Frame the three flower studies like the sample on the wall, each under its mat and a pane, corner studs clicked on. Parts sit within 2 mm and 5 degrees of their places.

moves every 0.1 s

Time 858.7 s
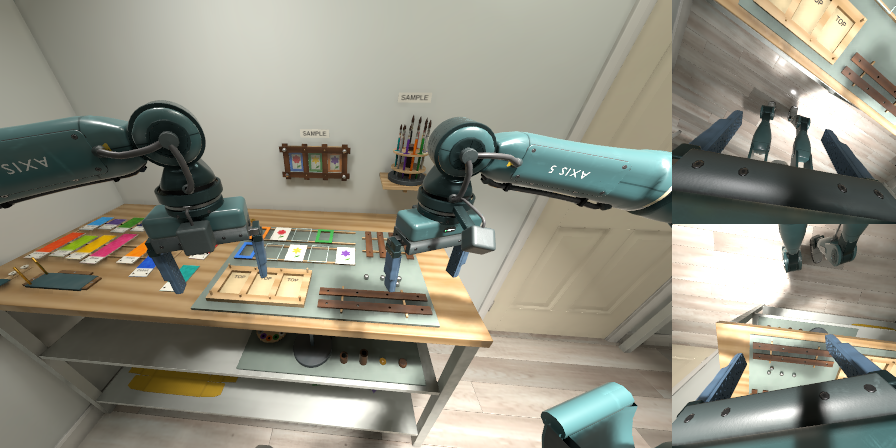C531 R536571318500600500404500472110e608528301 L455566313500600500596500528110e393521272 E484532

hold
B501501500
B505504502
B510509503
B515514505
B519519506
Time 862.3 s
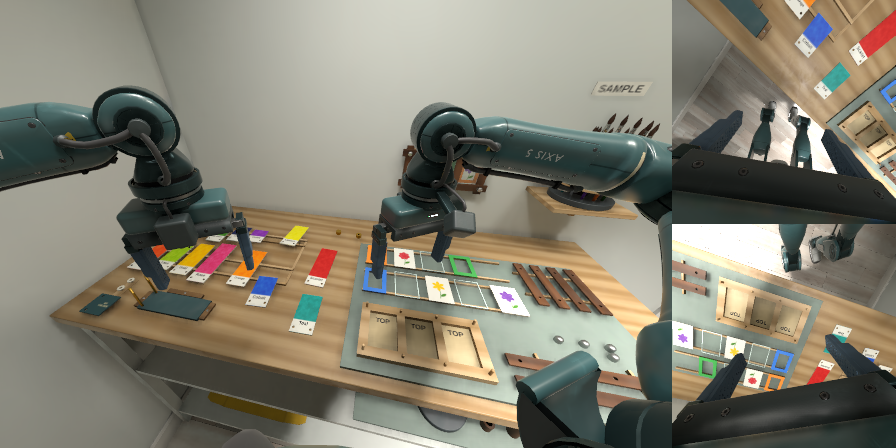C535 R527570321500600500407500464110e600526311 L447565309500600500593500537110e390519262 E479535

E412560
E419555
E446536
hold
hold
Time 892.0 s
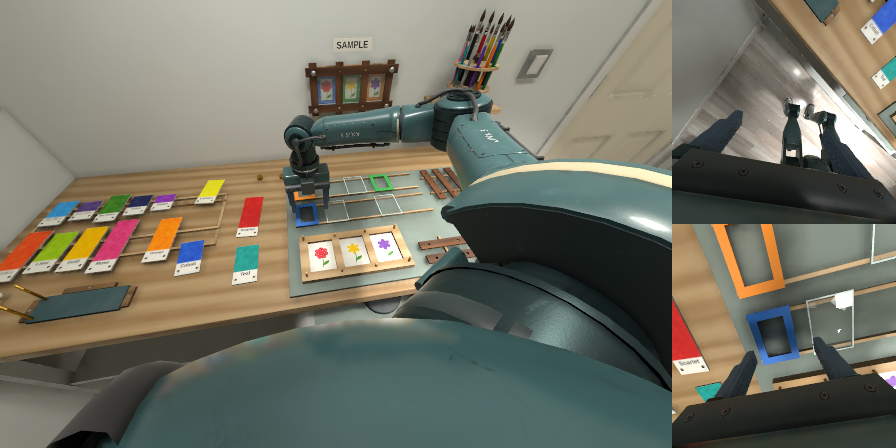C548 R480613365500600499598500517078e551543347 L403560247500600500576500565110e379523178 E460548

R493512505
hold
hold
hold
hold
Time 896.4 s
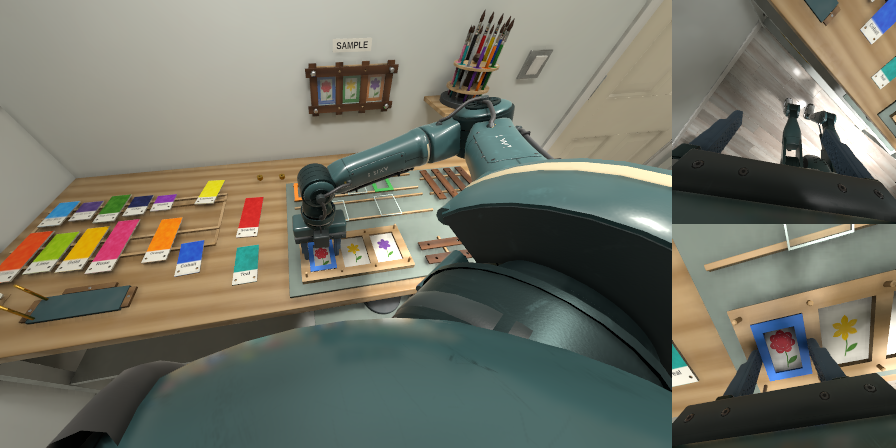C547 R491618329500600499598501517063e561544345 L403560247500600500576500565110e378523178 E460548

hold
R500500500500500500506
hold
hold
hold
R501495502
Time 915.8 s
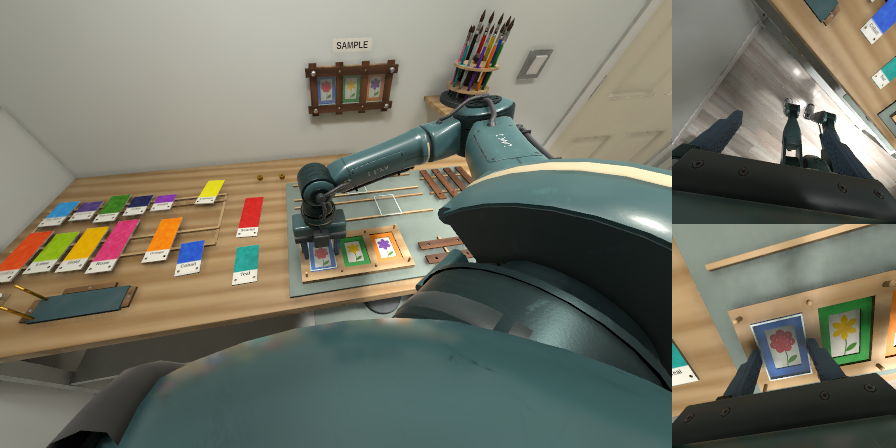C547 R491618329500600499598501518063e561544345 L403560247500600500576500565110e378523178 E460548

hold
hold
R500500500500500500506
hold
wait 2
R501496501
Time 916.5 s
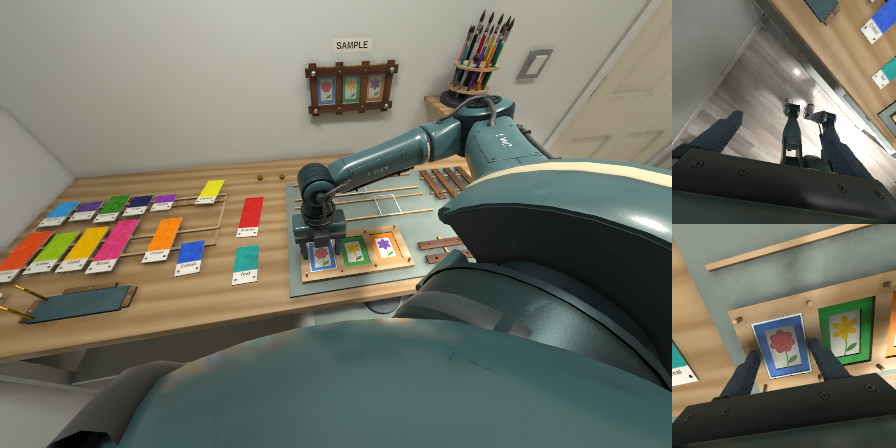C547 R491618329500600499598501518069e561544345 L403560247500600500576500565110e378523178 E460548

R504489503
R511484510
R522484521
R531489530500500500509
R536495535
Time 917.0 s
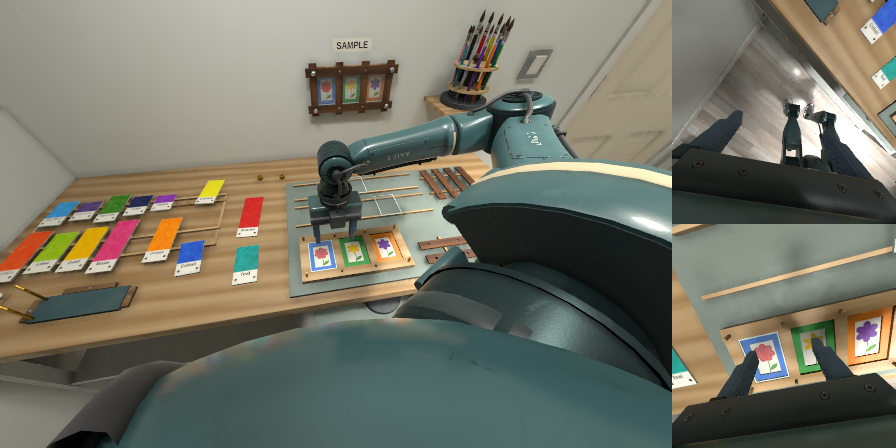C547 R501611339499600499598501518078e572541341 L403560247500600500576500565110e378523178 E460548

R538499537
R538500538
R538500538
R539500538
R539500537
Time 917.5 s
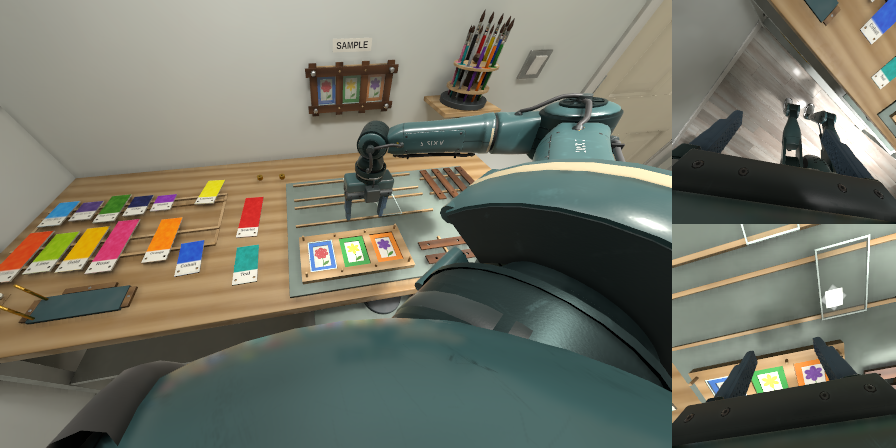C547 R521611359499600499598501518078e587540332 L403560247500600500576500565110e378523178 E460548

R538500537
R537500536
R535502534
R529506528
R519512518
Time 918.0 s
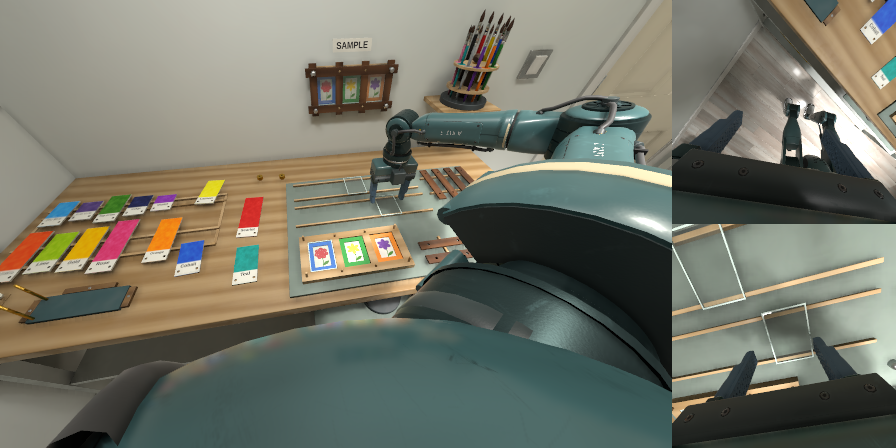C547 R538613376500600499598500518078e592539328 L403560247500600500576500565110e378523178 E460548

R509512510
R503507504
hold
hold
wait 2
R499505499
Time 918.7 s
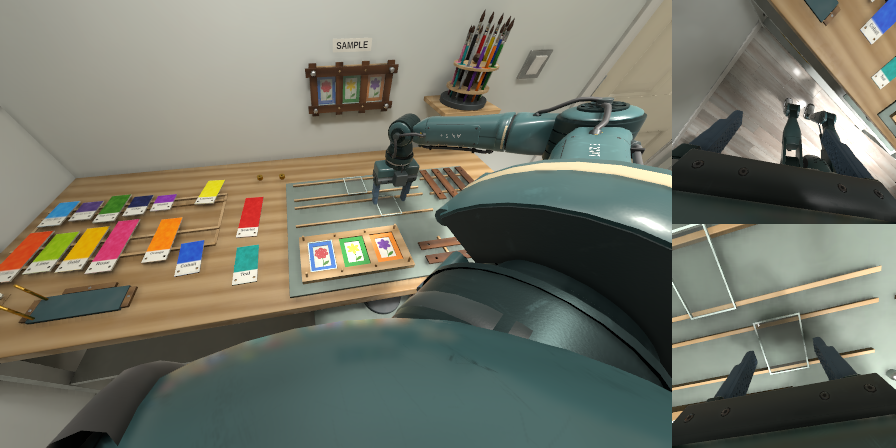C547 R540616377500600500598500518078e592540328 L403560247500600500576500565110e378523178 E460548

R499509498
R499510498
R500507500
R500504501
R500502500
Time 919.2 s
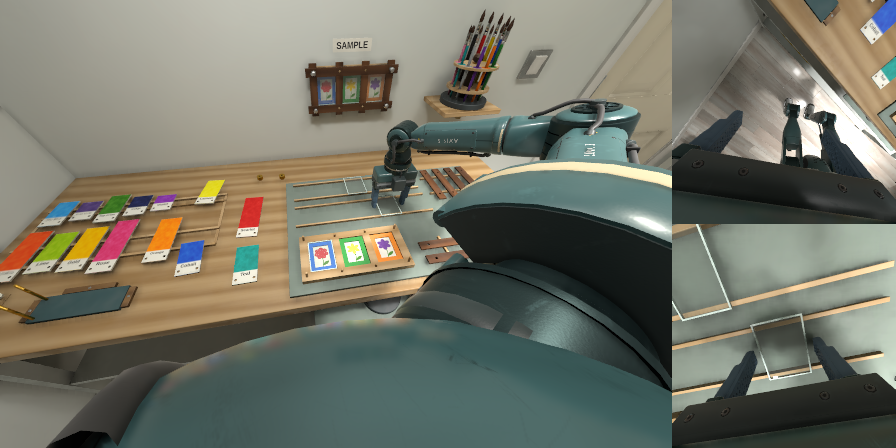C547 R539619377500600500598500518078e591540329 L403560247500600500576500565110e378523178 E460548

hold
R500500500501500499483
hold
R500500500500500500500
hold
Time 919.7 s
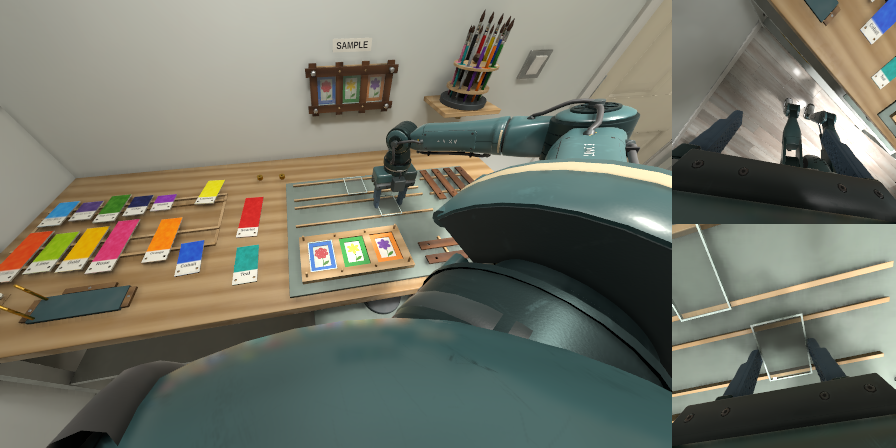C547 R539620377501600501598499518064e591540329 L403560247500600500576500565110e378523178 E460548

R500499499
R498491497
R495483492500500500497
R486480479
R478482465
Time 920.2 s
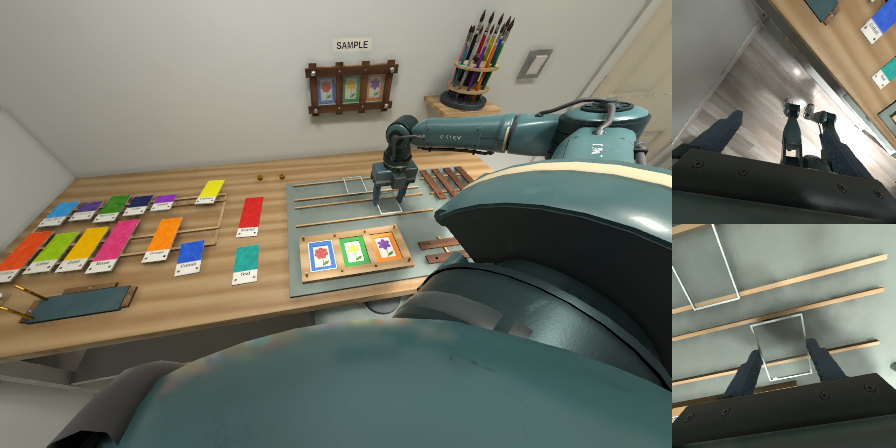C547 R537614373500600500598500517063e593539328 L403560247500600500576500565110e378523178 E460548

R472489456
R470496453
R469500451
R468501451
R468501451e484500514 Le500501500
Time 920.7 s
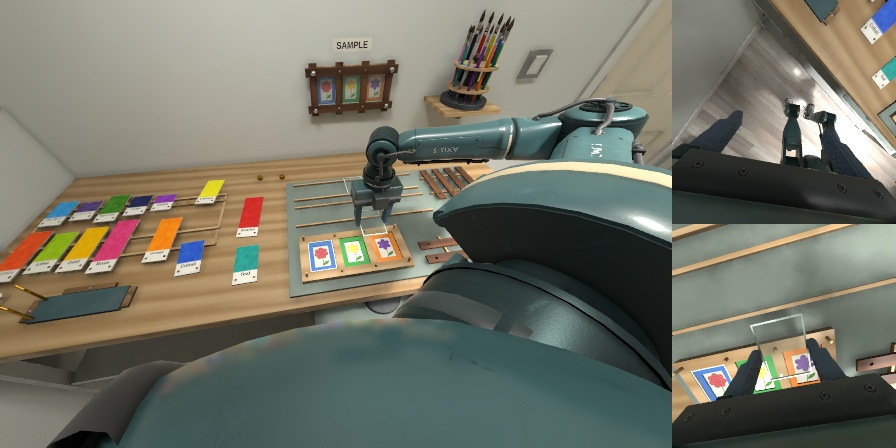C547 R521611348500600501598500518063e591540329 L403560247500600500576500565110e378523178 E460548

R471502455
R478507467
R487513479
R494510490
R498504497
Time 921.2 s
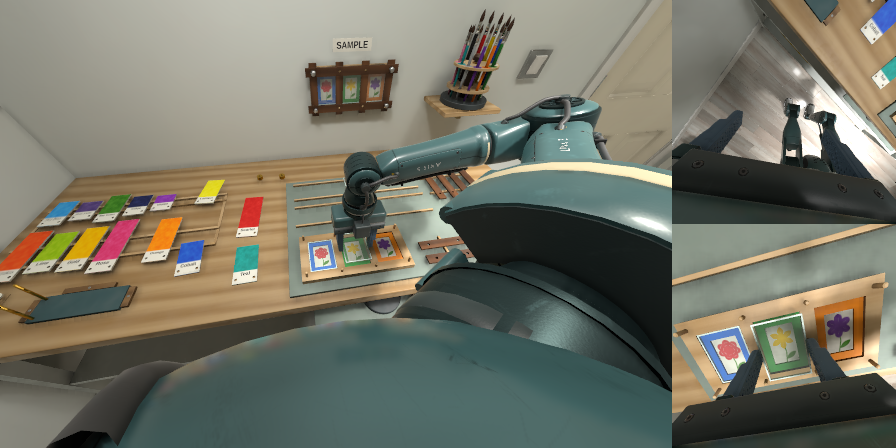C548 R512615333500600500598500517063e584541335 L403560247500600500576500565110e378523178 E460548

hold
hold
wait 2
R500505500
R500509500
R500508500
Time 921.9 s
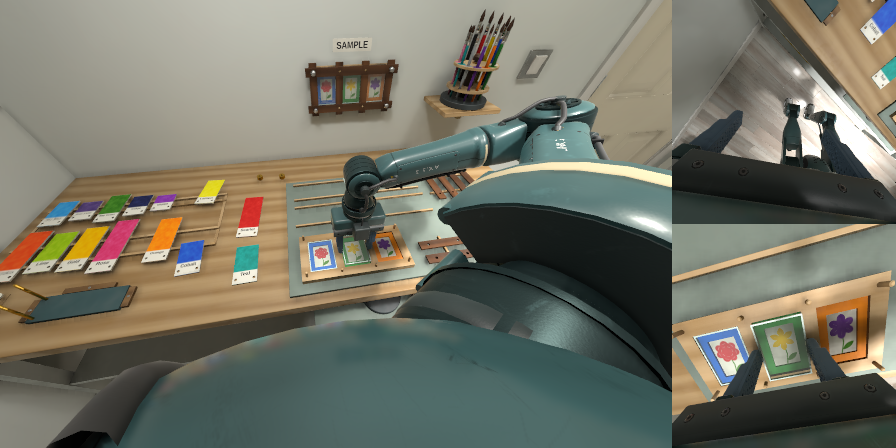C547 R511617333500600500598500517063e583541335 L403560247500600500576500565110e378523179 E460548

R500505500
hold
hold
hold
R500500500500500500506
hold
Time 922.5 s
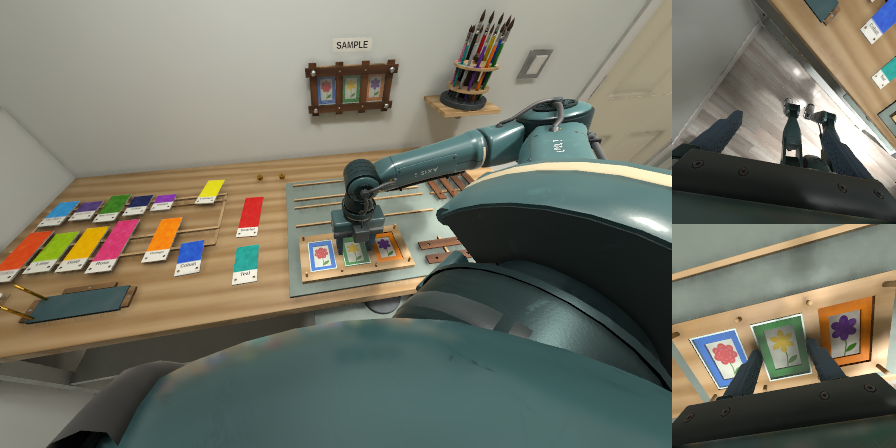C547 R511618333500600500598500517066e583542335 L403560247500600500576500565110e378523179 E460548

hold
hold
R500496502
R500488505
R501483515
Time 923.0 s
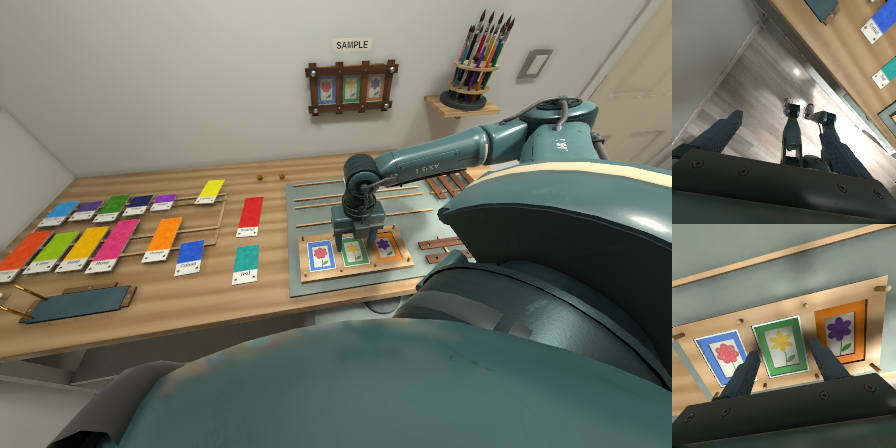C547 R511615334500600500598500518069e583541335 L403560247500600500576500565110e378523179 E460548

R502484530
R503489543500500500509
R503495551
R503499553
R504500554
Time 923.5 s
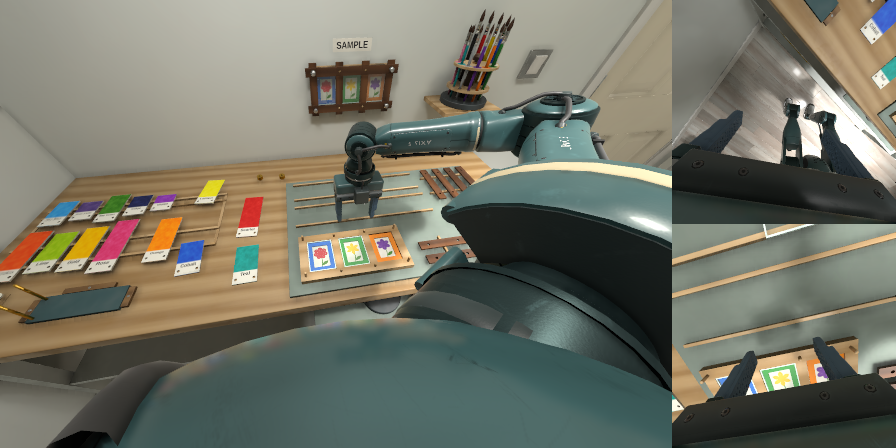C547 R513611358500600500598500518078e583540336 L403560247500600500576500565110e378523178 E460548

R504500553e485497510
R504499554
R503499554
R503500553
R503501552
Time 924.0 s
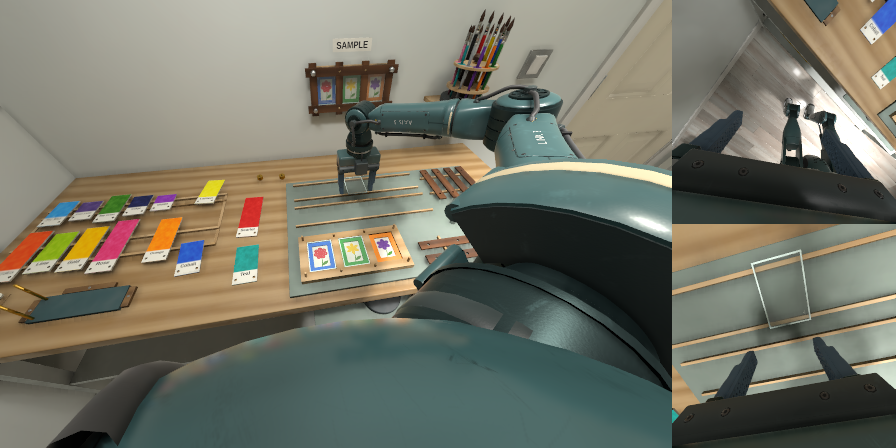C547 R515611386500600500598500518078e573540341 L403560247500600500576500565110e378523178 E460548

R503502550
R503507541
R502513527500500500500
R501514513
hold
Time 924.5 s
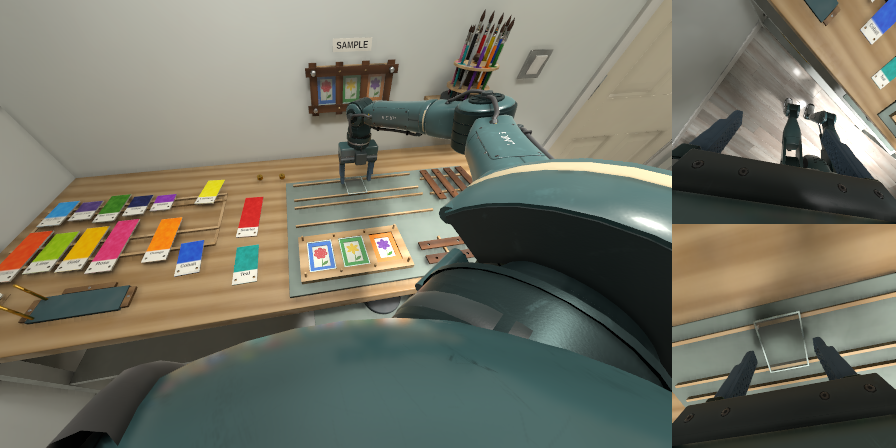C548 R516616401500600499598500518078e561543345 L403560247500600500576500565110e378523178 E460548

hold
hold
hold
R500505500
R500509500
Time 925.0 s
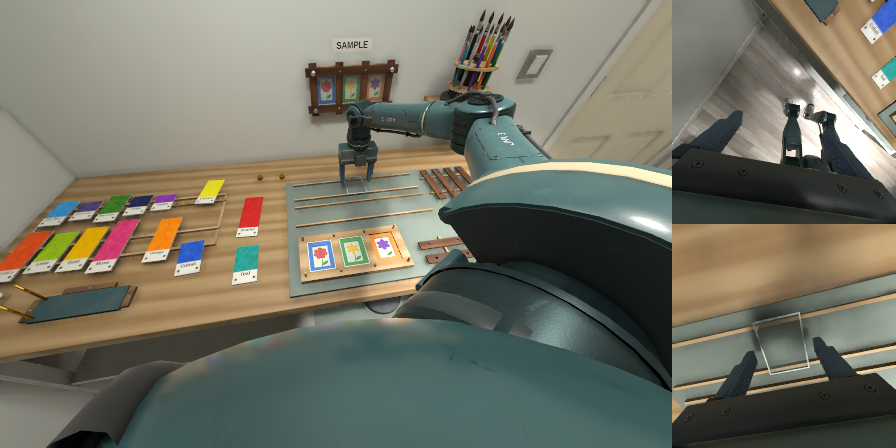C547 R516617401500600500598500518078e561543345 L403560247500600500576500565110e378523179 E460548

R499510500
R499507500501500500500
R500505500
hold
R500501500
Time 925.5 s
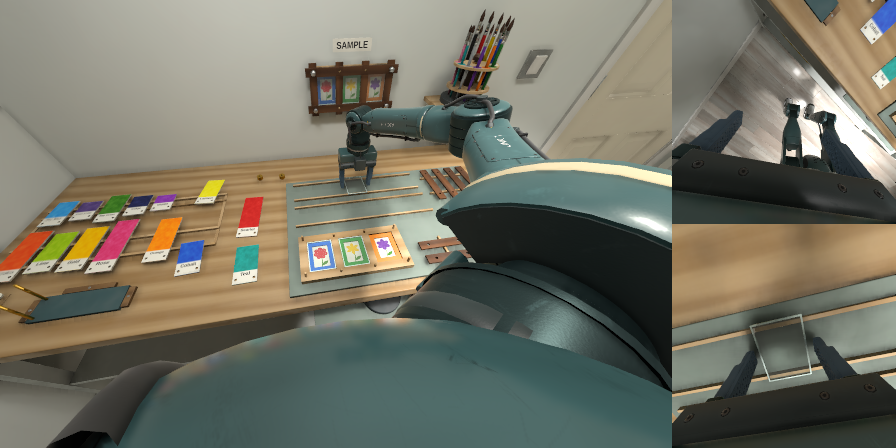C547 R516620402500600501598500518078e560544345 L403560247500600500576500565110e378523179 E460548

R500500500500500500483
hold
R500500500
hold
R500499499
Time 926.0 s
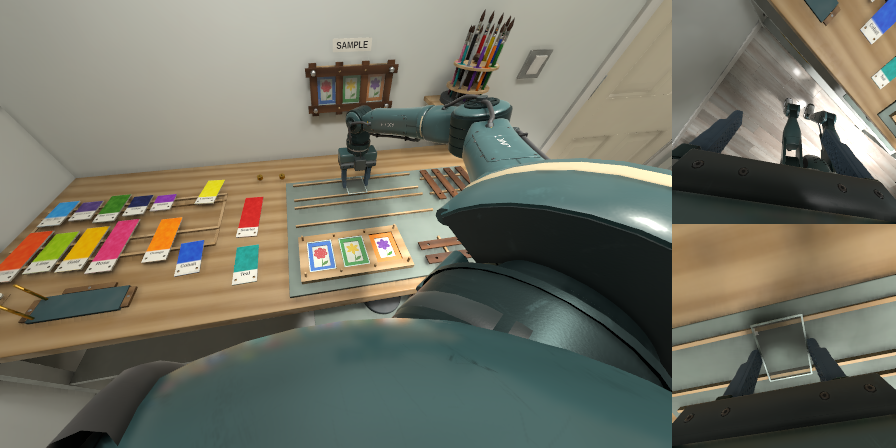C547 R516620401500600501598500518063e560544345 L403560247500600500576500565110e378523179 E460548

R500492497
R502484493500500500497
R505479482
R509480468
R511486457
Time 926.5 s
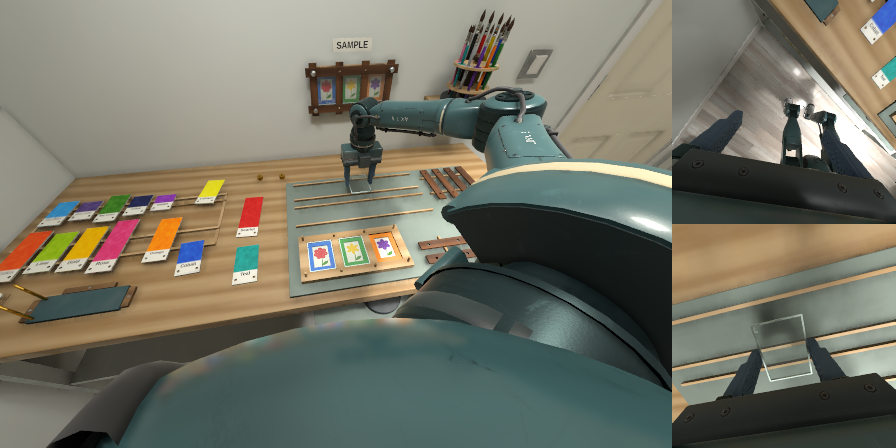C547 R518612392500600501598500518063e569541343 L403560247500600500576500565110e378523179 E460548

R513495452499500500500
R513500450
R513501449
R513501447
R513501448
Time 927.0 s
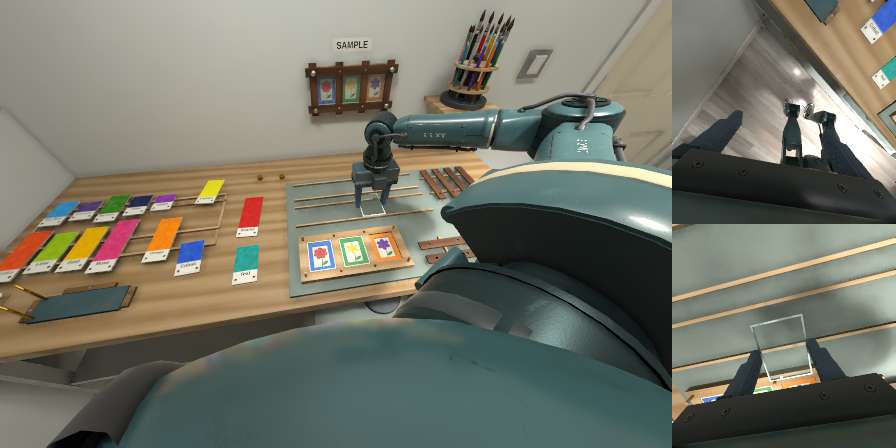C547 R525611365500600501598500518063e588539332 L403560247500600500576500565110e378523179 E460548

R513501449
R513502449
R513502450
R512503454
R509508467
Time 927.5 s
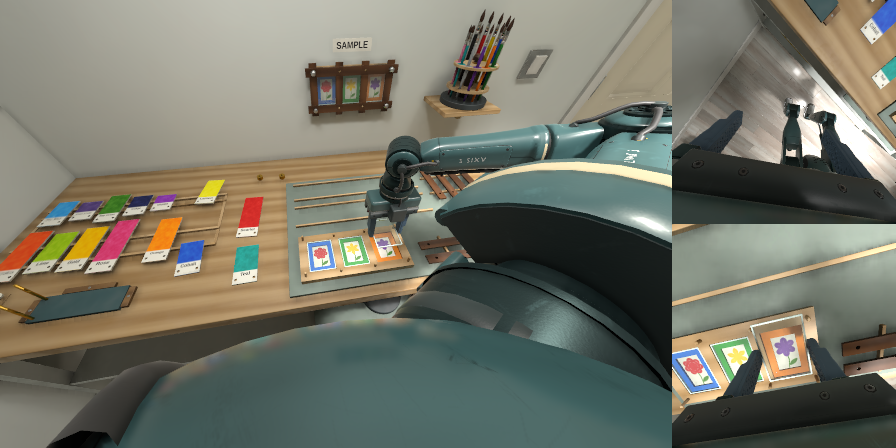C547 R531612340500600501598500518063e600538320 L403560247500600500576500565110e378523179 E460548

R505513480
R502510492
hold
R500500500
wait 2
R498504500
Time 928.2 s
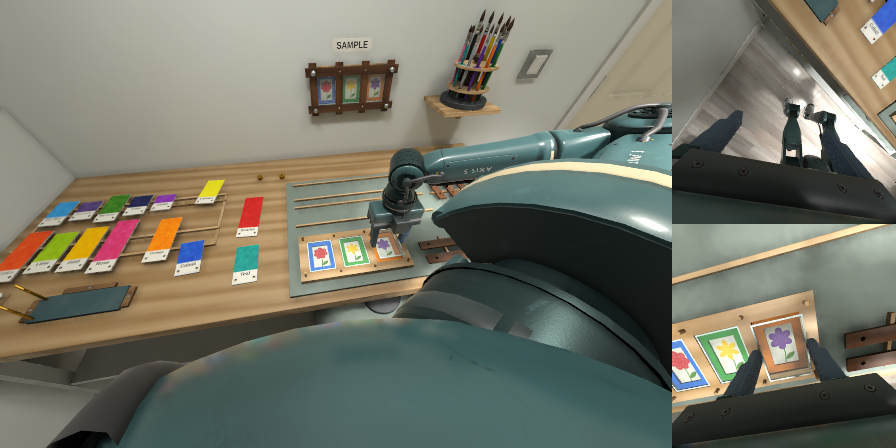C547 R532615336500600500598500518063e601538319 L403560247500600500576500565110e378523178 E460548

R497508500
R498508499
R500505500
R500503500501500500500
R500501500
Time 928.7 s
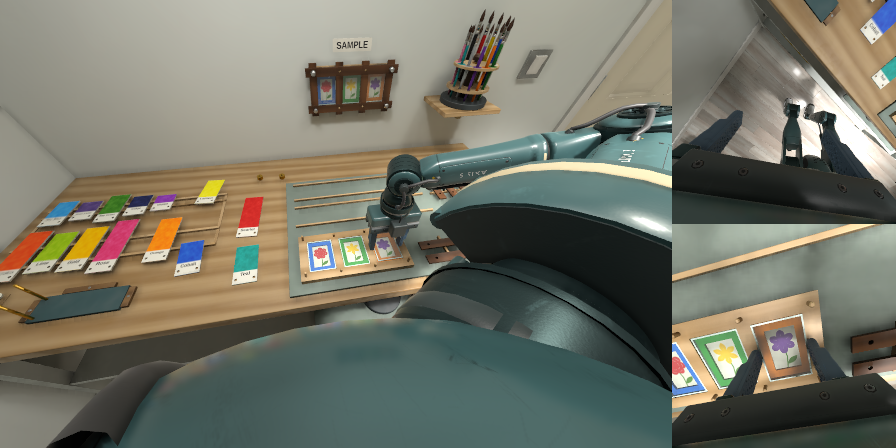C547 R531618336500600500598500518063e600538320 L403560247500600500576500565110e378523179 E460548

hold
hold
R500500500500500500506
hold
hold
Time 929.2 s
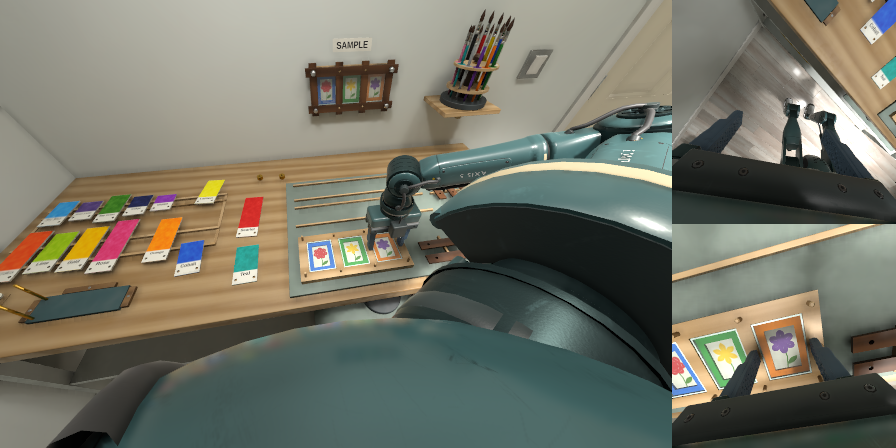C547 R531618336500600501598500518069e600538320 L403560247500600500576500565110e378523179 E460548

hold
R500495502
R499487505
R496482517
R492484533
R489489546499500500467
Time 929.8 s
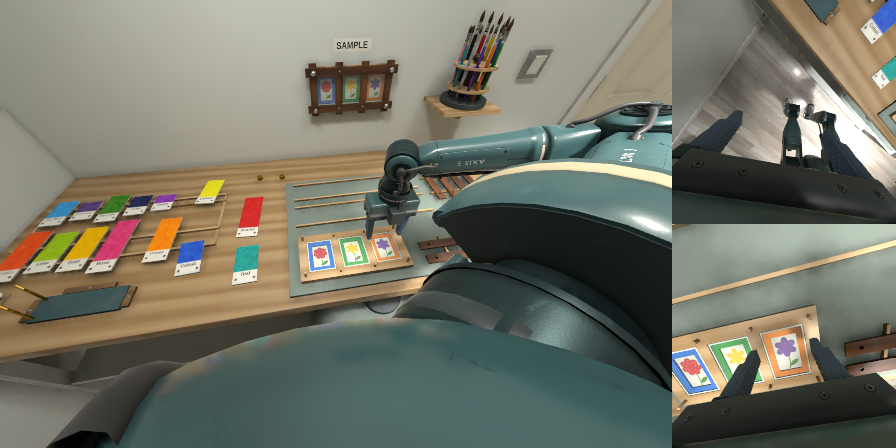C547 R530612344500600501598500518069e599538322 L403560247500600500576500565110e378523179 E460548

R488495553
R488498555500500500500e475501524 Le500501500
R487499556
R487499556
R487500555
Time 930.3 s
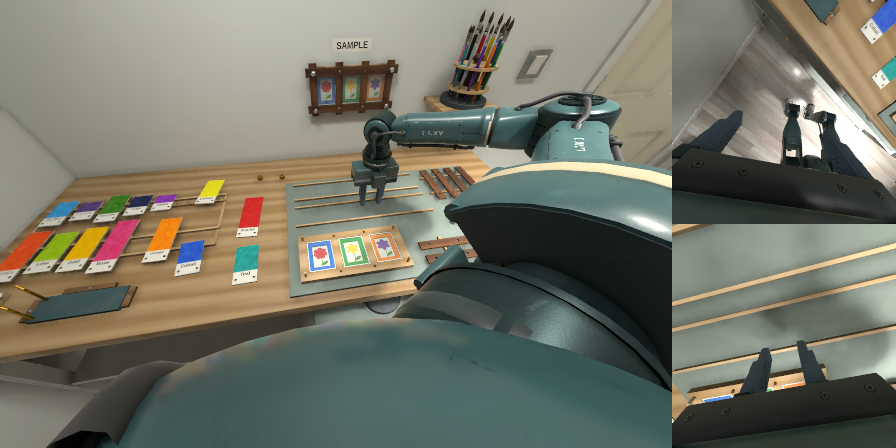C547 R523611372500600500598500518036e585539334 L403560247500600500576500565110e378524179 E460548

R488500554
R488500553
R490501546e464499518
R492503535e471500512
R496503522
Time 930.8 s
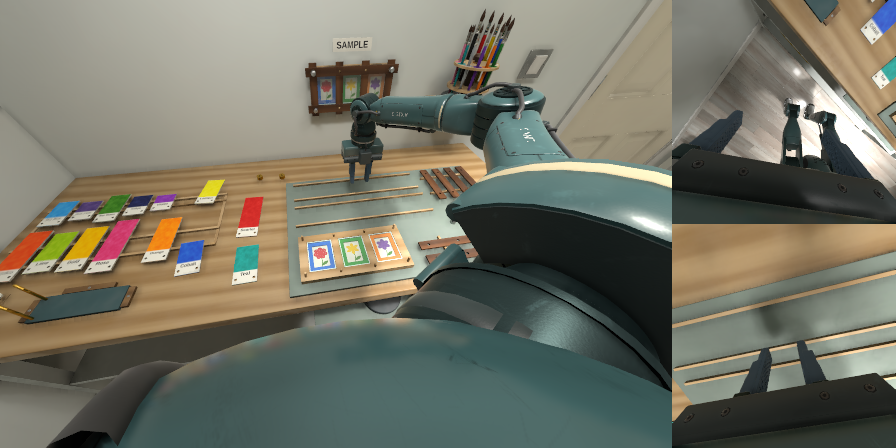C548 R518611397500600500598500518036e567539343 L403559247500600500576500565110e378524179 E460548

R498503509
hold
hold
hold
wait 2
R501500500
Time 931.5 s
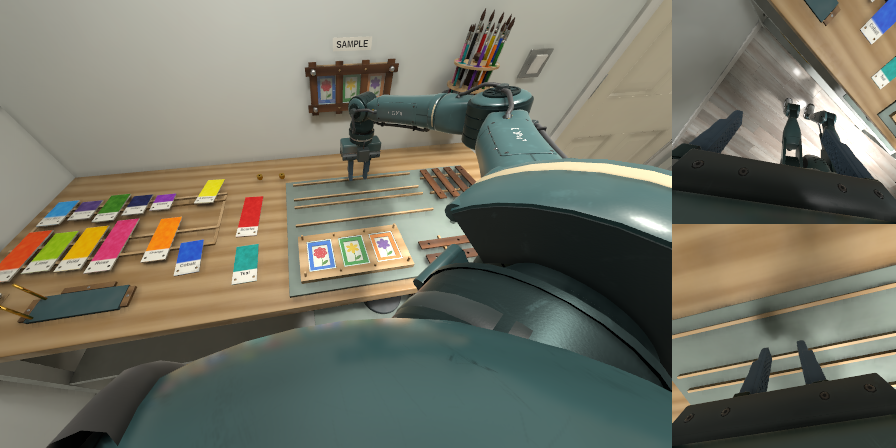C547 R517611399500600500598500518036e565540344 L403559247500600500576500565110e378523179 E460548

hold
hold
hold
B499499500
B496495500
B492489500
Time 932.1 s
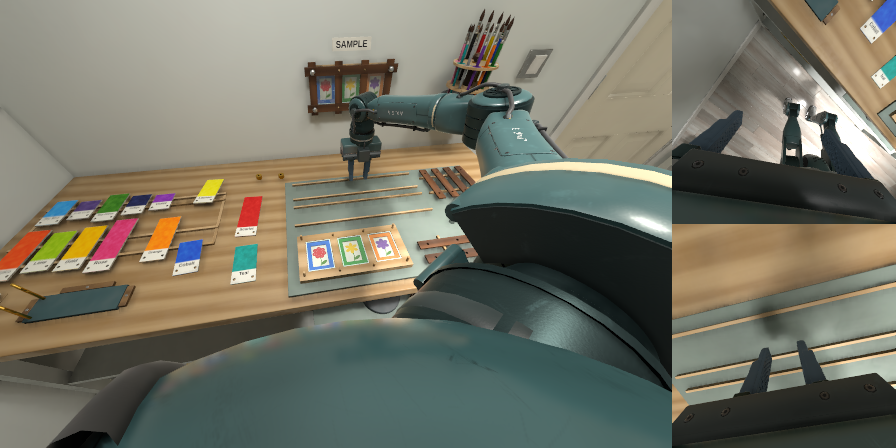C547 R518611399500600500598500518036e565540344 L403559247500600500576500565110e378523179 E460548

B488483500
B484478500
B481474500
B478470500
B475467499
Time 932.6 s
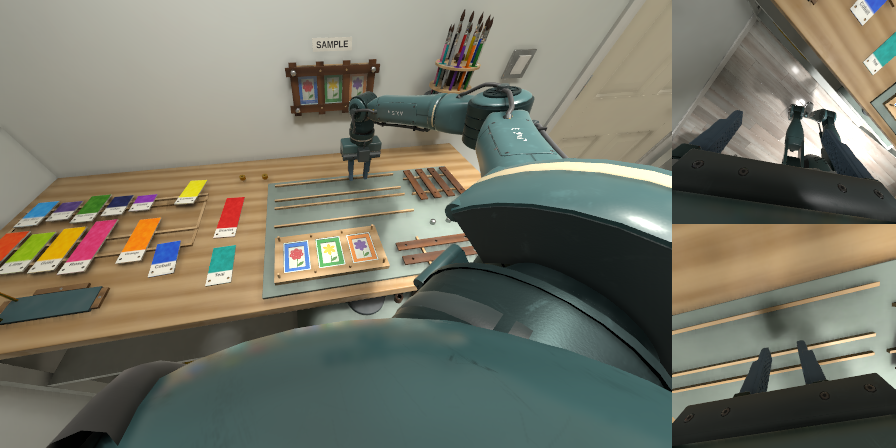C547 R517611399500600500598500518036e563540344 L403559247500600500576500565110e376523179 E460548

B473465499
B473463500
B473463500
B472463500
B473464500
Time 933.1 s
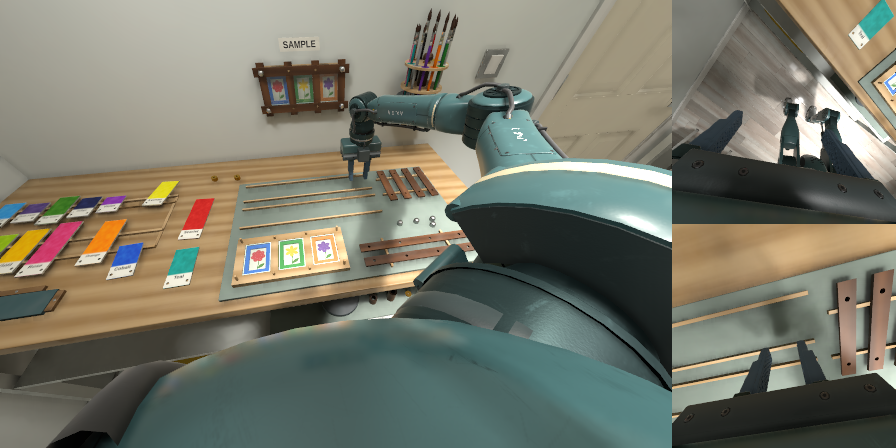C548 R517611399500600500598500518036e563540344 L403559247500600500576500565110e376523178 E460548

B474465500
B477468500
B479472500
B482476500
B485481499
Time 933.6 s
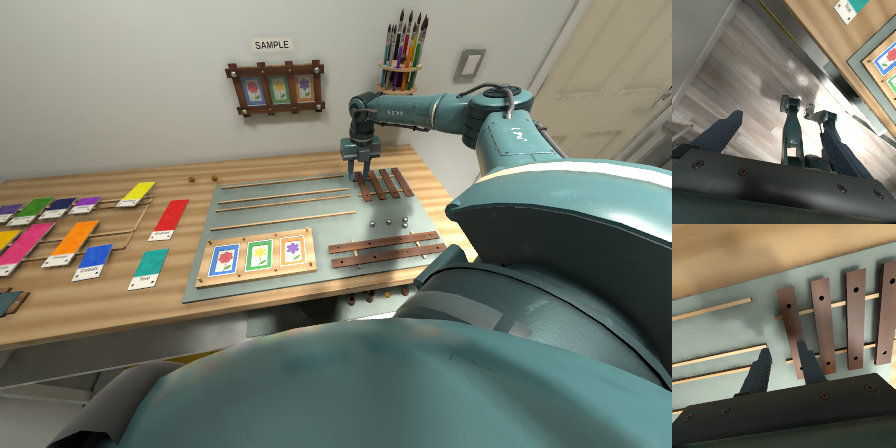C547 R517611399500600500598500518036e563540344 L403559247500600500576500565110e377523179 E460548

B490486499
B494491500
hold
hold
R499501500 B500500500
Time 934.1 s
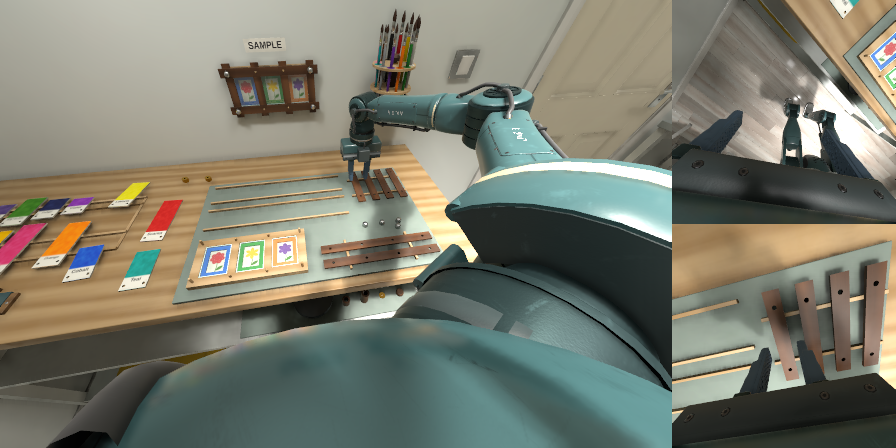C547 R517611399500600500598500518036e565540344 L403559247500600500576500565110e378523179 E460548

R499507500
R500513500
R500515500
R499513499
R499510499
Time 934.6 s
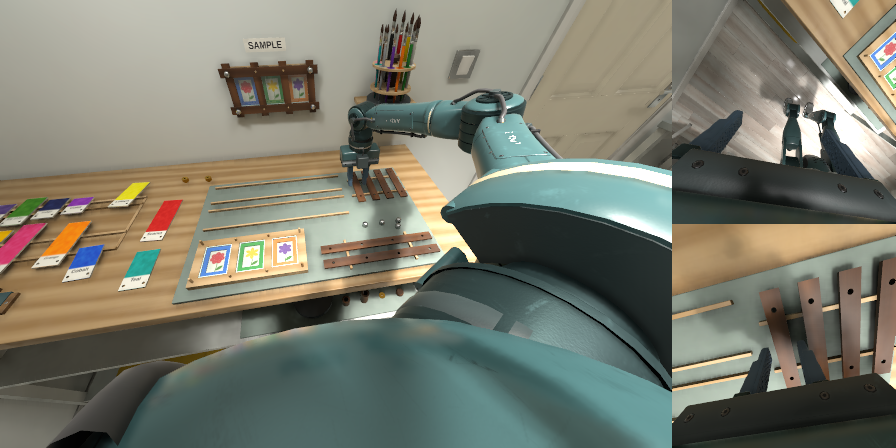C547 R517617399500600500598500518036e564542344 L403559247500600500576500565110e378523179 E460548

R500508500
R500505501
hold
R500501500
R500500500500500500483
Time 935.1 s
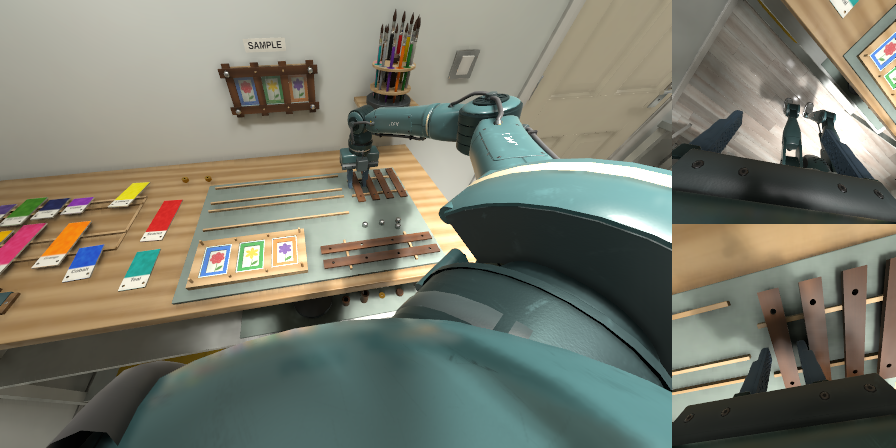C547 R517619399500600500598500518036e563543345 L403559247500600500576500565110e378523179 E460548

R500500500
hold
hold
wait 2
R499499499500500500495
R498492498
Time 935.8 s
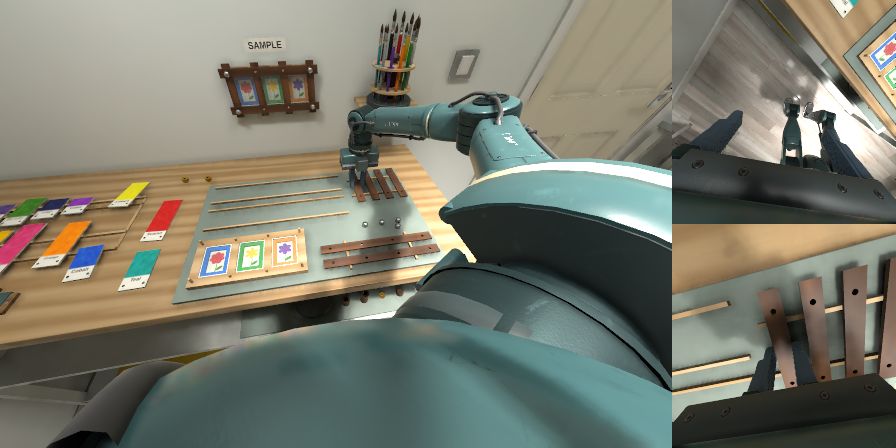C547 R517619399500600500598500518023e563543345 L403559247500600500576500565110e378523179 E460548

R495483496
R484477488
R473477480
R463484473
R458493469
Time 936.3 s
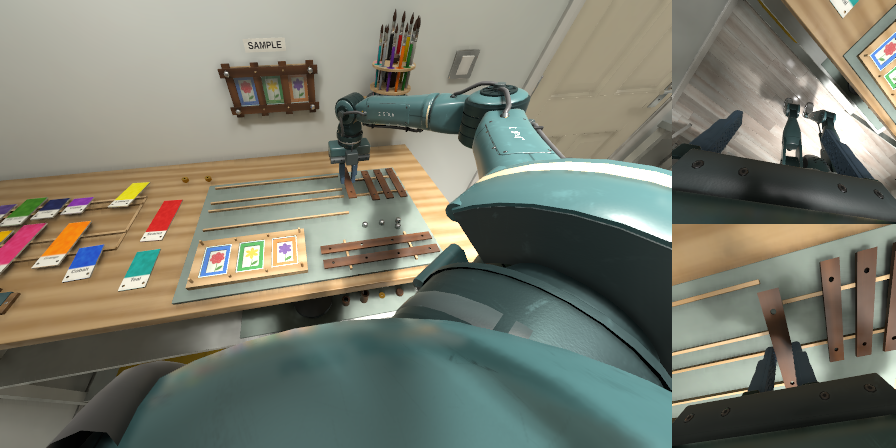C547 R506609391500600501598500518023e563539345 L403559247500600500576500565110e378523179 E460548

R457499467
R457500468e478497506
R456501467
R455501467
R456501467
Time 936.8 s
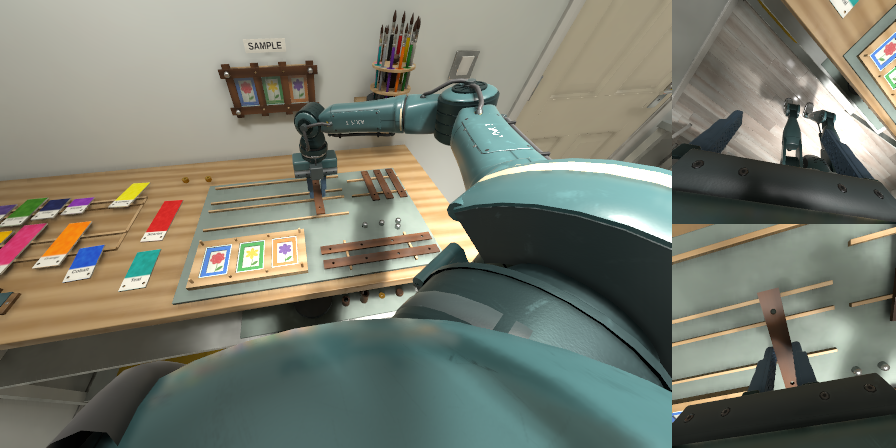C547 R484610374500600500598500518023e551539348 L403559247500600500576500565110e378524179 E460548

R456500467
R456500467
R456500468
R456500468e461498499
R456500467
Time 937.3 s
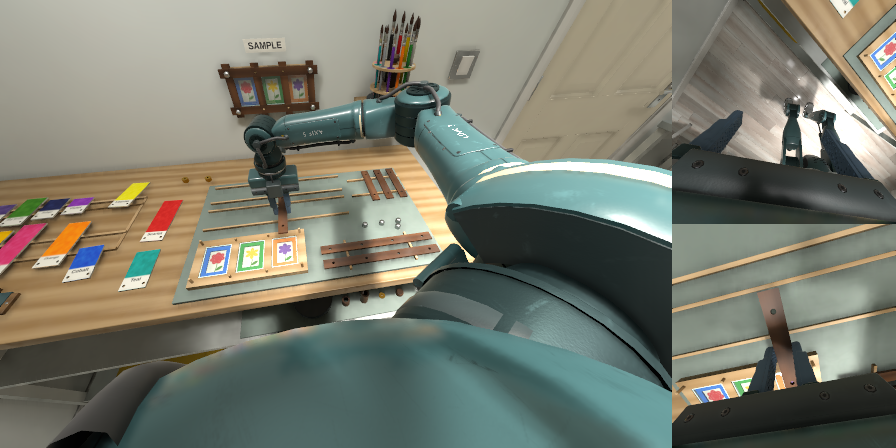C547 R461609357500600500598500518023e533539348 L403559247500600500576500565110e378523179 E460548

R457499468
R456499467
R457500468
R456500466
R457500467
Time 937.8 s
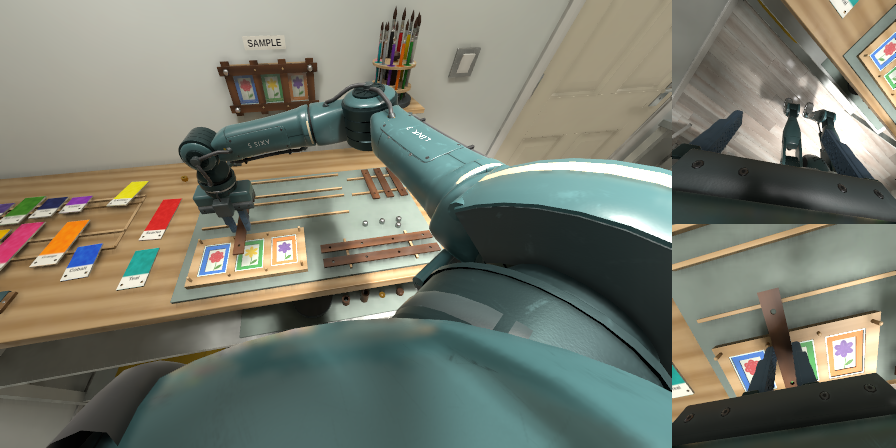C547 R438608340501600500598500518023e511539343 L403558247500600500576500565110e378523179 E460548

R457500468
R458500469
R461500470
R469502476500500501500
R478503483
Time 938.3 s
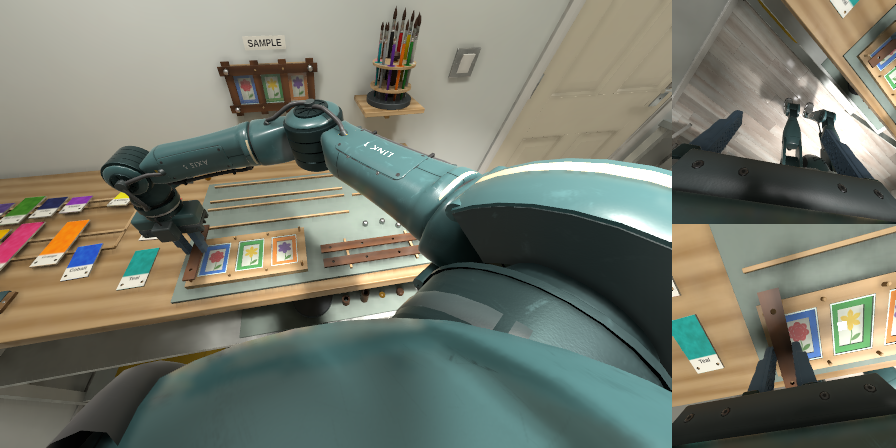C547 R418608324500600500598500518023e491541331 L403558247500600500576500565110e378523179 E460548

R489503492
hold
hold
hold
R501503503
